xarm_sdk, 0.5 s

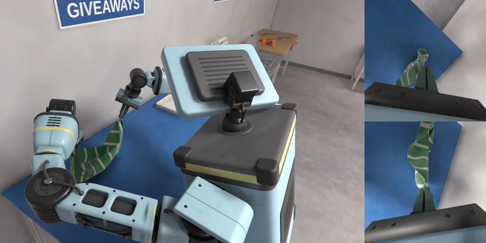R 630 -145 1079, 31 25 -92, 80 46 39, 2. L 614 174 1078, 20 2 -98, 90 39 19, 2. Base. Camera -49 547 1694, 38 -74 -56, -86 -50 8
right.set_servo_cartesian([630.3, -145.1, 1079.0, 157.1, -3.2, 121.2])
right.set_gripper_position(16)
left.set_servo_cartesian([614.4, 174.0, 1077.8, 169.3, 3.6, 113.0])
left.set_gripper_position(14)
base.move(0.0, 0.0, 0.0)

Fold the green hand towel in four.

right.set_servo_cartesian([622.1, -168.7, 1136.2, 159.7, -16.5, 107.1])
right.set_gripper_position(0)
left.set_servo_cartesian([618.4, 184.6, 1137.6, 166.7, 2.9, 104.4])
left.set_gripper_position(1)
